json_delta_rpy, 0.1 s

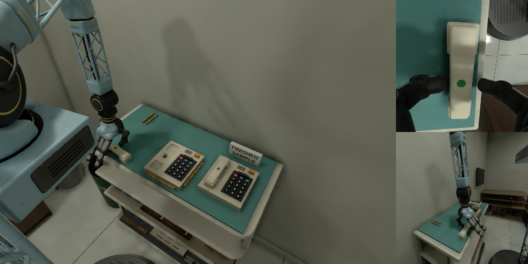R 502 188 45, -6 1 -100, -97 24 6, 46, tips 0 -36 158, 30 124 157, 0 34 160, -30 124 158. Base. Camera -98 -452 896, 69 25 -68, 37 -93 3

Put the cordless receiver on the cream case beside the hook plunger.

{"arm": {"position": {"x": -0.1, "y": -0.2, "z": -3.3}}}
